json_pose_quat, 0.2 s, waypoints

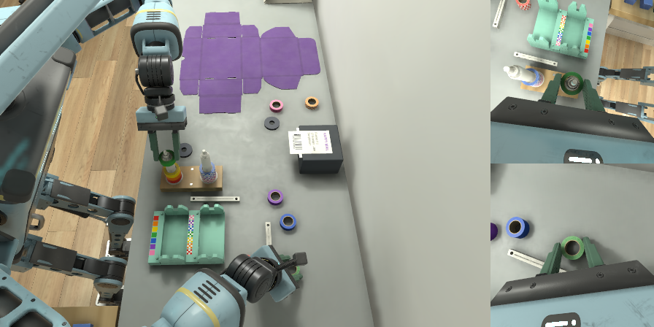R 679 -205 16, 50 29 -82, 50 -87 0, 41. L 375 52 132, 0 -57 -82, -100 0 0, 41. Base. Camera 574 -431 882, 0 52 -85, 100 -1 -1
{"right": {"position": [0.679, -0.205, 0.016], "rotation": [0.080, -0.921, -0.246, -0.293], "gripper": 0.041}, "left": {"position": [0.375, 0.052, 0.132], "rotation": [0.210, 0.676, -0.673, 0.212], "gripper": 0.041}, "base": [0.000, 0.000, 0.000]}

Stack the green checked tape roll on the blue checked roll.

{"right": {"position": [0.679, -0.205, 0.020], "gripper": 0.036}, "left": {"position": [0.375, 0.052, 0.100], "gripper": 0.036}}
